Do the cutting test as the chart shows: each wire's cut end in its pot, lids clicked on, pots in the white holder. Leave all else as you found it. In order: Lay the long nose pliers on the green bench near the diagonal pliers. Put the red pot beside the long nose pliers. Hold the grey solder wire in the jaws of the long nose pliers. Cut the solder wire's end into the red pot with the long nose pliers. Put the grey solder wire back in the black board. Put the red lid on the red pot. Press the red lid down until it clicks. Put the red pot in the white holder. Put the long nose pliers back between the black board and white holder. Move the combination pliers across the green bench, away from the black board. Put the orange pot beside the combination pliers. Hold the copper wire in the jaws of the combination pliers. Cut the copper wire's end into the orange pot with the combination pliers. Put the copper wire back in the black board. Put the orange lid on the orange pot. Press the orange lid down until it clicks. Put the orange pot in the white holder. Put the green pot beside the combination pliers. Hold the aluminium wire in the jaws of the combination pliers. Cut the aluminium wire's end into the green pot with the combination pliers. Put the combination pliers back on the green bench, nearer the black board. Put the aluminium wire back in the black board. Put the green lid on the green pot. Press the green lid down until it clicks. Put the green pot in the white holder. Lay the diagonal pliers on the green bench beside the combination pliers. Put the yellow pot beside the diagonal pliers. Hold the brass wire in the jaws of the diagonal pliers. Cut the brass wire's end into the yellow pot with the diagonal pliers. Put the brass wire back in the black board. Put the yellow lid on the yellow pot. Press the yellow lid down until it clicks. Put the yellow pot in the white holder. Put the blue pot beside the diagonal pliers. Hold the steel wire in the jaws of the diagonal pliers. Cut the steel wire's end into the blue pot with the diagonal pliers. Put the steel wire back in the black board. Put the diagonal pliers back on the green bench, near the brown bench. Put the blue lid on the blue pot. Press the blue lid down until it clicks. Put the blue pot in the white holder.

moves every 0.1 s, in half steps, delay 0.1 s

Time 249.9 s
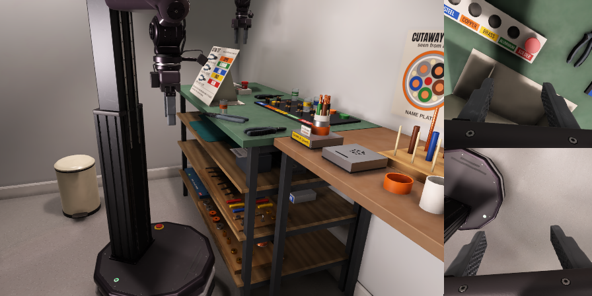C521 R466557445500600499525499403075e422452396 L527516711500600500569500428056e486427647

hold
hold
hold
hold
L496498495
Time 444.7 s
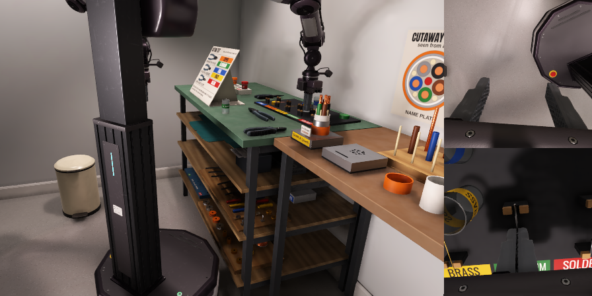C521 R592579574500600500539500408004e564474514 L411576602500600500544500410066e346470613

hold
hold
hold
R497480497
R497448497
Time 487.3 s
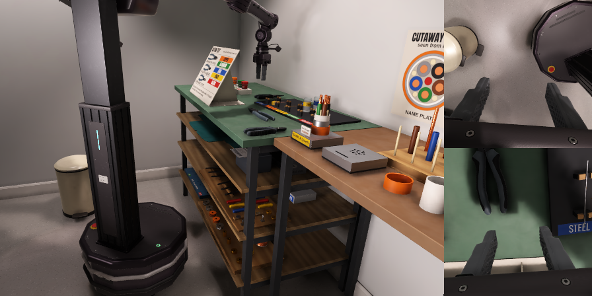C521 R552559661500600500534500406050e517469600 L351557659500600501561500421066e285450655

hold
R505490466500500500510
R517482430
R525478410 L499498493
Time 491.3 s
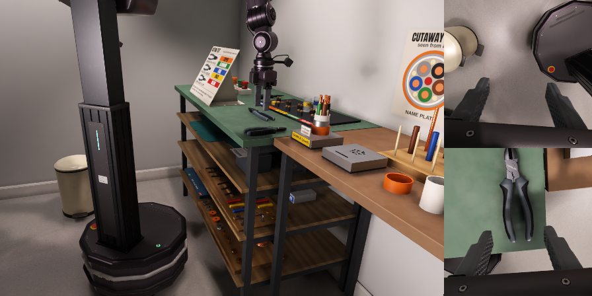C521 R537566513500600500531500405060e516426535 L350557659500600500561500421066e285450655

R526558509500498500500
R515548505
R506540500
R499536498
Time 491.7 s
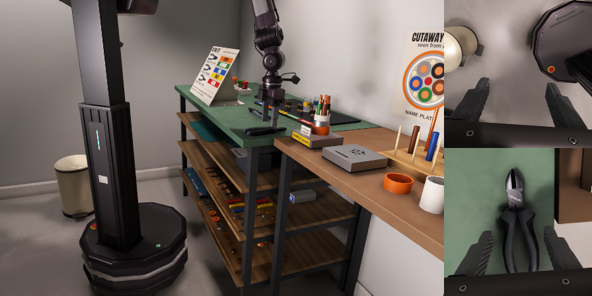C521 R544579516500600501532501405060e521441540 L351557659500600500561500421066e285450655

R496534498
R499522498
R497506497
hold
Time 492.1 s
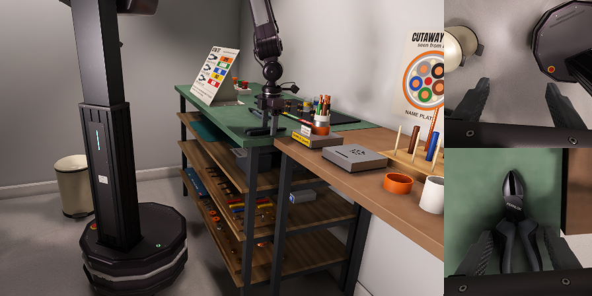C521 R544587516500600500532500405060e522450544 L351557659500600500561500421066e285450655

hold
R497498500500500500460
R499498498500500500460
R500498500500500500460
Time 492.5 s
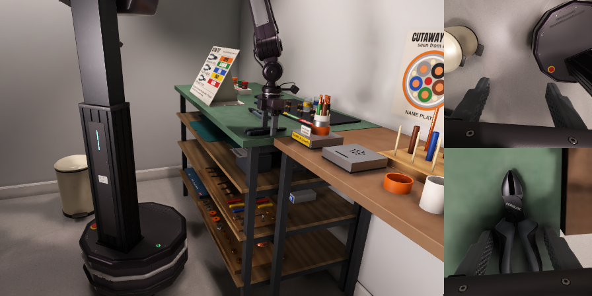C521 R543587515500600500532500405060e522450544 L351557659500600500561500421066e285450655

hold
hold
R497498500502500499460
R496498498502500499490
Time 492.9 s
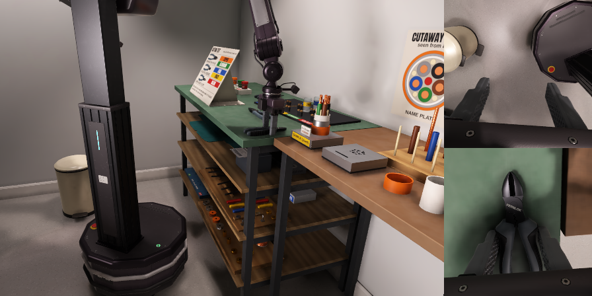C521 R544587516500600500532500405044e522450544 L351557659500600500561500421066e285450655

R497498497500500500490
R497500497500500500490
R499498498
hold
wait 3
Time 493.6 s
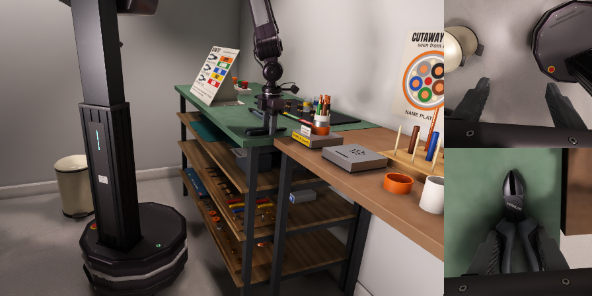C521 R544587516500600501532501405043e522450544 L351557659500600500561500421066e285450655

hold
R497466497 L499500493
R497430500 L500500487
R488408508e480396464 L497498490
R479406518500496500500 L495500494
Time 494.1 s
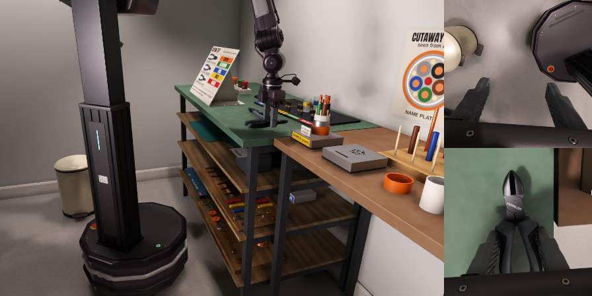C521 R544577516500600501532501405043e521441540 L351557657500600500561500421066e285450655

R477430520500482500500
R479464521500470500500
R480484520500464500500 L500498500
R479490521500464500500
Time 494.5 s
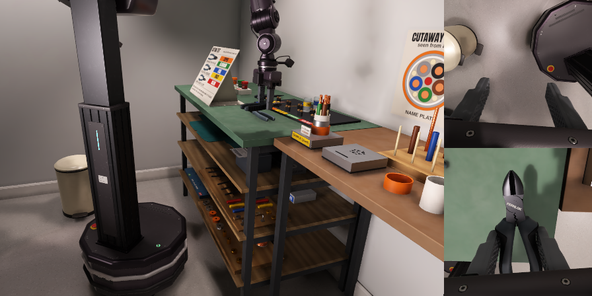C521 R539564520500600500547500412043e516424537 L351557657500600500561500421066e285450655

R477492522500464500500
R474494522500464500500
R473494521500464500500
R474496522500464500500
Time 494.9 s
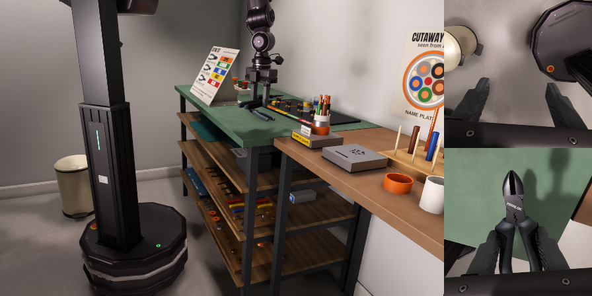C521 R534563525500600500570500428043e516421538 L351557657500600500561500421066e285450655

R474496522500464500500
R476496524502464499500
R476496524500464500500
R476498524500464500500
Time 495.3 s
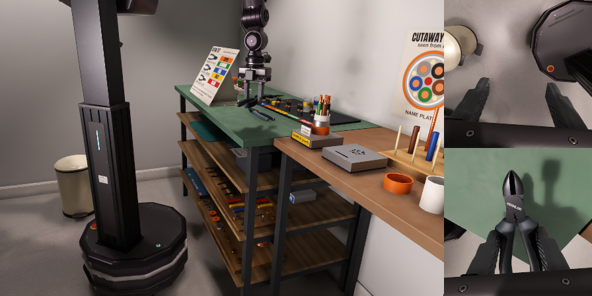C521 R529563531500600500587500451043e516419539 L351557657500600500561500421066e285450655

R474496522500464500500
R474496522501464502500
R476496521500464500500
R474496522500464500500
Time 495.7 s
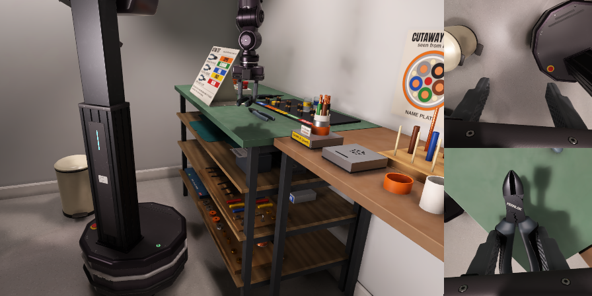C521 R524563536499600500597501477043e516418540 L351557657500600500561500421066e285450655

R474496522500462500500
R476496524502462499500
R474496522502464499500
R474496522500464500500
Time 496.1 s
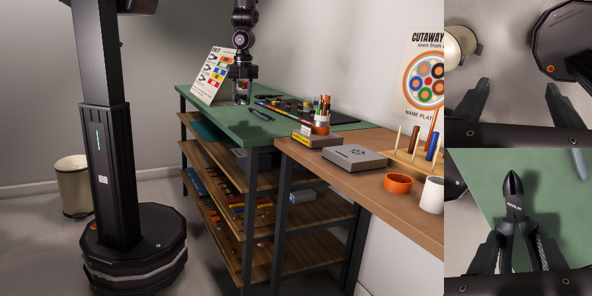C521 R519562541500600500600500506043e517417541 L351557657500600500561500421066e285450655

R474498522500464500500
R476498524500464500500
R474496522500464500500
R476496524500464500500
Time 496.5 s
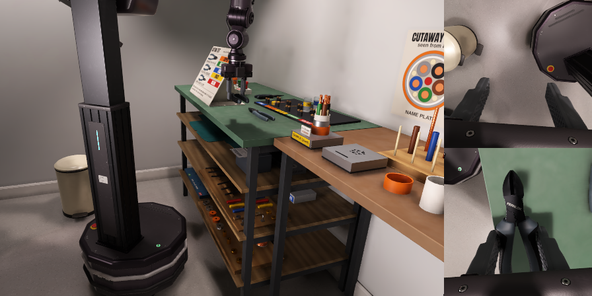C521 R514562547500600500594500534043e517417543 L351557657500600500561500421066e285450655

R474496522500464500500
R474496522501464502500
R479496518500464500500
R480498517500464500500
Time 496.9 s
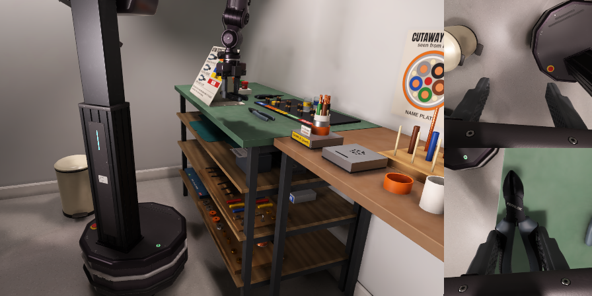C521 R509562552499600500581501559043e518417544 L351557657500600500561500421066e285450655

R482498516500464500500
R483496514500464500500
R486496512500464500500
R489498509502466499500
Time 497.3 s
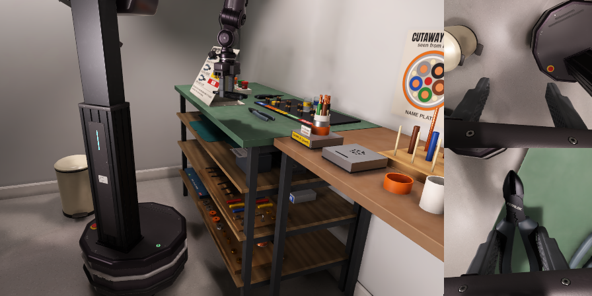C521 R505562555499600499561501579043e518418544 L351557657500600500561500421066e285450655

R493498504502480499500
hold
hold
hold
R499498498500500500500
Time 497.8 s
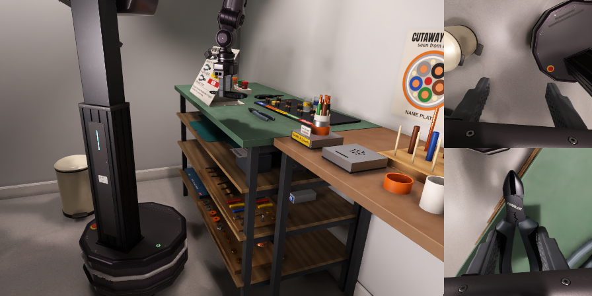C521 R504562556500600500551500586043e519418545 L351557657500600500561500421066e285450655

hold
L497500497
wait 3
R496528498
R496558498
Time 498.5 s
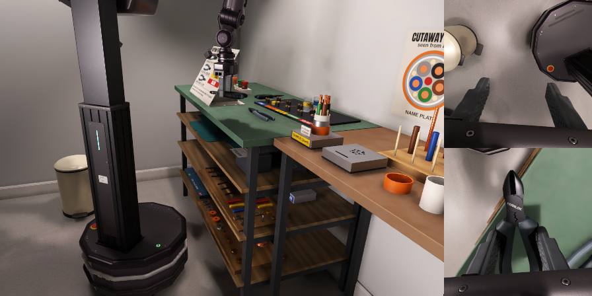C521 R504562556500600500551500586043e519418545 L351557657500600500561500421066e285450655

R495568497
R497564497
R496556498
R496546498
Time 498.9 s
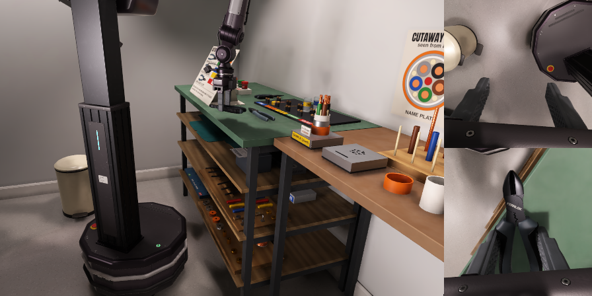C521 R503578556500600500551500586043e522433544 L351557657500600500561500421066e285450655

R499540498
R499534498
R497520500
hold
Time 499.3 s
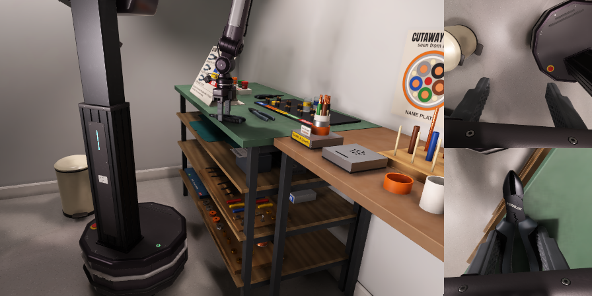C521 R503586556500600500551500586043e522443544 L351557657500600500561500421066e285450655

hold
R499500498500500500515
hold
hold
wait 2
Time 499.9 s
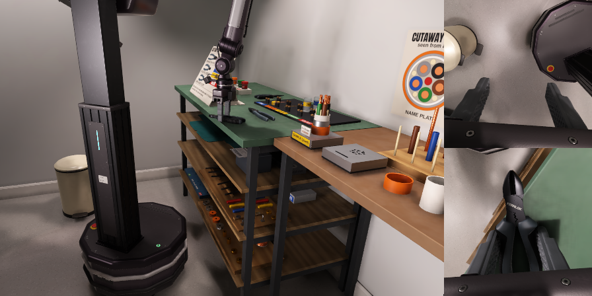C521 R503587556500600500551501586047e522444544 L351557657500600500561500421066e285450655

hold
R499498498
hold
R499494498
R499468498
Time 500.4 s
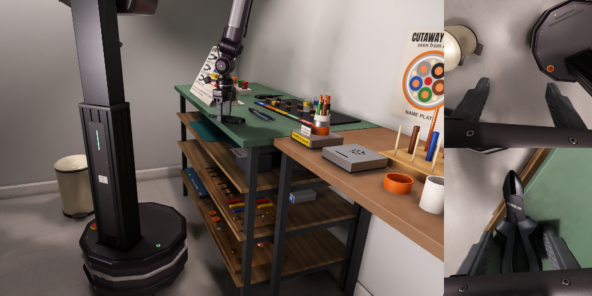C521 R503586556500600500551500586058e522444544 L351557657500600500561500421066e285450655

R499440498
R499422498
R497422500
R497450500
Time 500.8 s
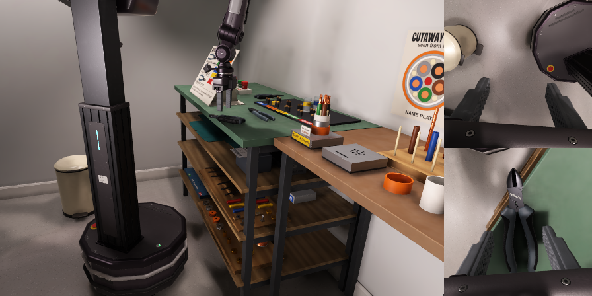C521 R503573556500600500551500586058e522433544 L351557657500600500561500421066e285450655

hold
hold
hold
hold
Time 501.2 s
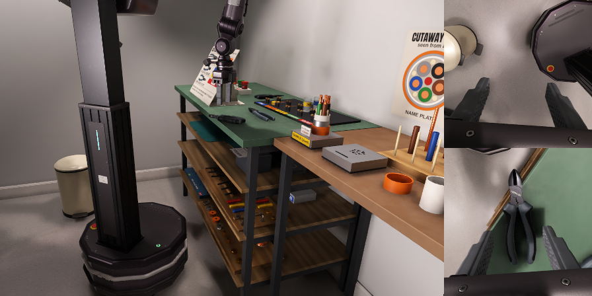C521 R503569556500600500551500586058e521426545 L351557657500600500561500421066e285450655

hold
R500500500
hold
hold
hold
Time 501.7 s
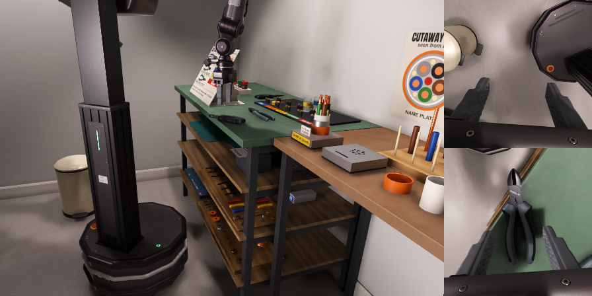C521 R503569556500600500551500586058e521427545 L351557657500600500561500421066e285450655

B502497505
B509490519
B517482537
B524475549
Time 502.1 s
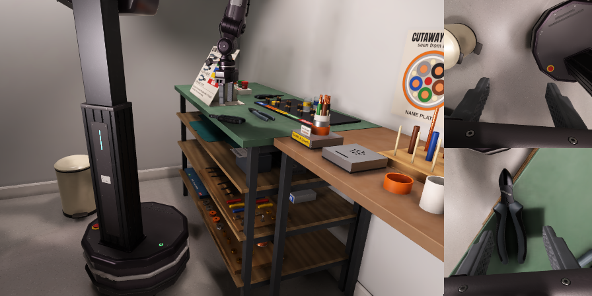C521 R507569561500600500548500588058e524427548 L350557656501600501564500423066e286450653

B526473552
B523476547
B515484533
B506493514
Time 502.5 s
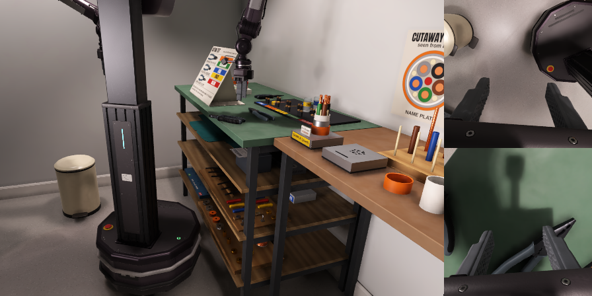C521 R524570586499600499534501594058e541427574 L355557656499600500575500434066e290450642

L485500489
hold
hold
hold
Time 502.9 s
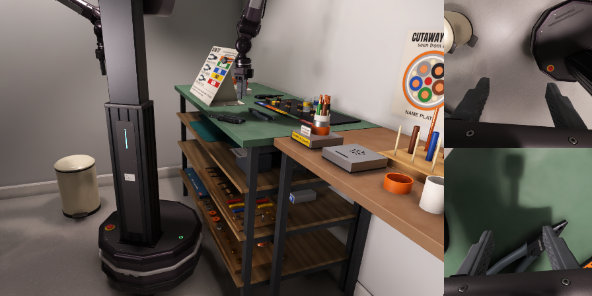C521 R522569585500600500533500594058e543426579 L353557654500600501576500435066e290449639

hold
hold
hold
hold
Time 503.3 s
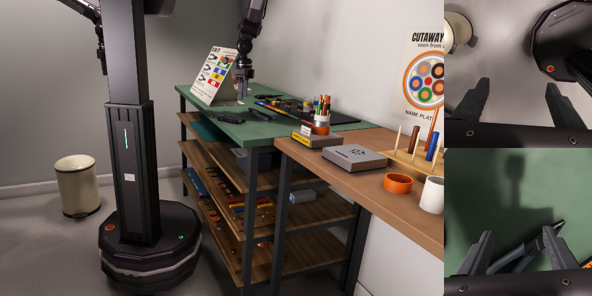C521 R524569587500600500533501594058e543427578 L354557655500600500576500434066e290450640

hold
R526496499500506500494
R558494500500510500500 L500500500
R581494502500512500500
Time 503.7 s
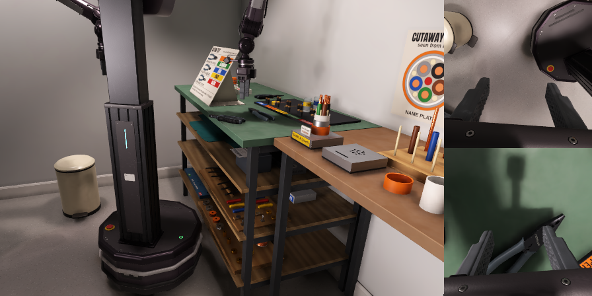C521 R528569586500600500536500593058e543426578 L354557655500600500576500435066e290450640

R591492498500512500500
R595490497500512500500
R595492497500512500500
R594492498502512499500
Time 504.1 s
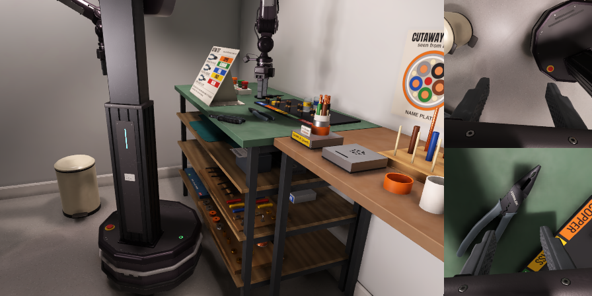C521 R548567587499600500544501590052e542423578 L354557655500600500576500434066e290450640

R594490498502512499500
R595490500500512500500
R594492501500512500500
R594492498499512498500
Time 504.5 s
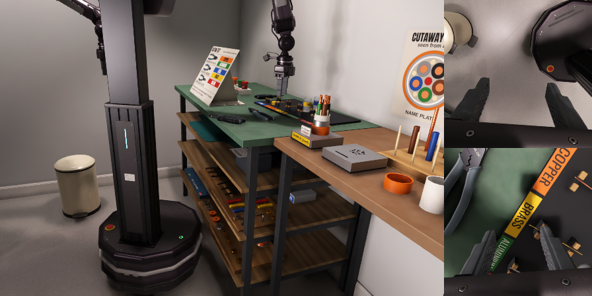C521 R569566587499600500553500585052e542424578 L354557655500600500576500435066e290450640

R594490498499512498500
R594490498502512499500
R589490500502512499500
R575492499499512498500
